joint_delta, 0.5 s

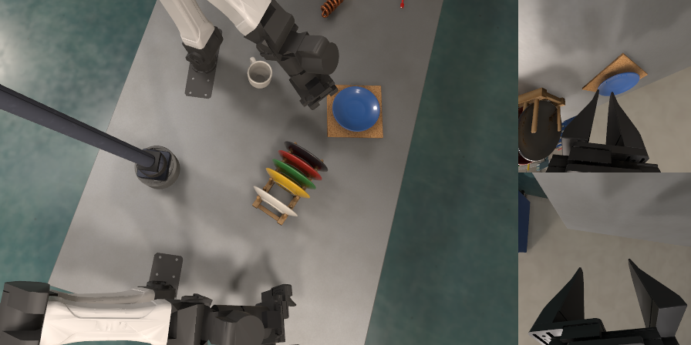R joints 2 -38 155 1 91 -17, 359 -301 101, 88 3 -47, -17 95 -26, 75. L joints 19 -16 134 26 92 -35, 358 231 77, 56 -16 -81, 69 62 36, 19. Camera 270 -158 950, -3 19 -98, 99 14 0

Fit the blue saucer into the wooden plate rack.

L590495639289626227500
